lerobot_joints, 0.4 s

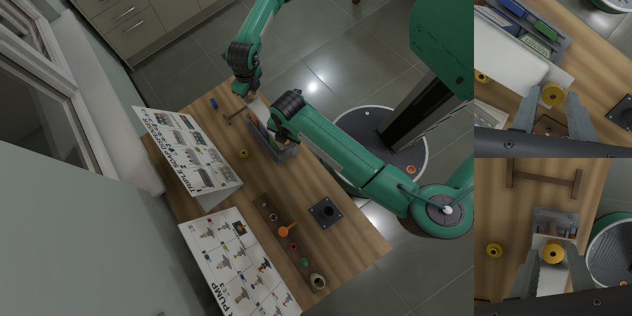R joints 67 42 -64 94 -106 101 108, 629 -257 192, 0 0 -100, -88 -47 0, 31. L joints 85 11 -90 84 -95 89 -74, 599 -39 194, 0 1 -100, -55 84 1, 31. Torso joints 691. Camera 760 226 958, 2 -35 -94, -90 41 -17
{"right_j1.pos": 67.3, "right_j2.pos": 42.2, "right_j3.pos": -64.1, "right_j4.pos": 93.7, "right_j5.pos": -106.4, "right_j6.pos": 100.8, "right_j7.pos": 108.1, "right_grip.pos": 28, "left_j1.pos": 84.7, "left_j2.pos": 11.2, "left_j3.pos": -89.6, "left_j4.pos": 83.9, "left_j5.pos": -95.4, "left_j6.pos": 89.0, "left_j7.pos": -74.2, "left_grip.pos": 28, "t1.pos": 690.7}

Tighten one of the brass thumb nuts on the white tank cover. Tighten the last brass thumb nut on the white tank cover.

{"right_j1.pos": 69.8, "right_j2.pos": 43.1, "right_j3.pos": -67.7, "right_j4.pos": 93.6, "right_j5.pos": -104.2, "right_j6.pos": 98.7, "right_j7.pos": 57.9, "right_grip.pos": 28, "left_j1.pos": 83.6, "left_j2.pos": 11.2, "left_j3.pos": -88.0, "left_j4.pos": 84.0, "left_j5.pos": -96.6, "left_j6.pos": 90.1, "left_j7.pos": -23.3, "left_grip.pos": 28, "t1.pos": 689.8}
